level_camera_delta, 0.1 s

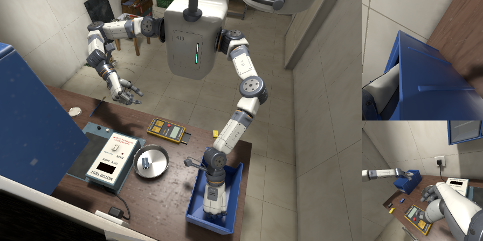R -164 547 500, 82 57 -4, -5 0 -100, 14, tips 15 27 124, 15 67 125, 6 44 74, -10 40 66, -21 39 60. L 134 739 123, 34 93 -14, 34 2 94, 22, tips 15 -20 125, 15 -72 126, 7 -43 74, -10 -40 65, -21 -39 59. Camera 757, 1 81 58, 100 -1 0

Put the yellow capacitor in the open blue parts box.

R500500500500500500501t499499500i500500500m500500500r500500500l500500499 L500499501500500500499t500500500i500500500m500500500r500500501l500500500
